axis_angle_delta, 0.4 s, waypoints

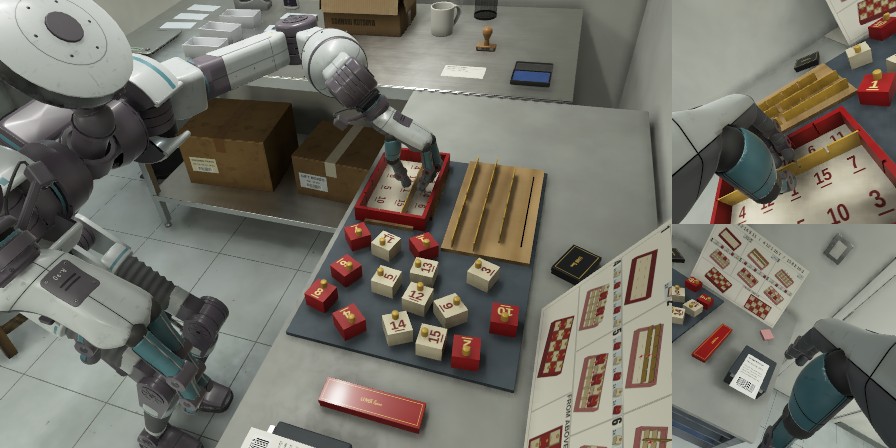R 590 -416 284, -1 0 -100, 100 0 -1, 119, tips 21 -14 152, 30 130 154, 6 130 155. L 703 298 48, 10 -2 -99, -99 -6 -10, 14, tips 21 -41 153, 33 -76 155, 9 -75 154. Base. Camera 957 -644 765, -33 69 -65, 93 36 -9

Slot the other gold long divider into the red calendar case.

right thumb: 0.0 0.0 0.0
left position: 0.0 0.0 0.5; gripper: 1.4; thumb: 0.0 0.0 0.0; index: 0.0 0.1 -0.1; middle: 0.0 0.0 0.0
base: 0.0 0.0 0.0
